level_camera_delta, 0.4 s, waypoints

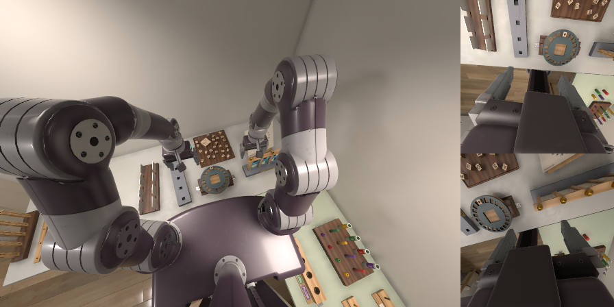R 106 636 384, 0 100 0, 97 0 23, 94. L -190 570 292, 0 100 0, 97 0 23, 94. Base. Camera 1694, 0 86 51, 100 0 0

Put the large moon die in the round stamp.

R499500500500500500500 L499500500500500500500 B490537397
